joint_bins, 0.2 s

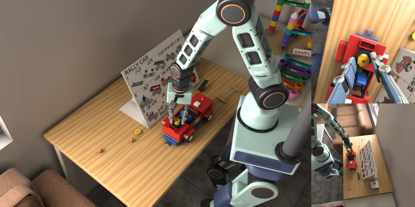R joints -24 23 -30 141 32 22 -134, 332 -20 126, 0 0 -100, 98 18 0, 34. Torso joints 407. Base. Camera 192 845 1138, 18 -66 -73, -96 -28 1

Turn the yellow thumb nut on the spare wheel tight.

137 126 138 129 118 125 84 63 128 128 128 128
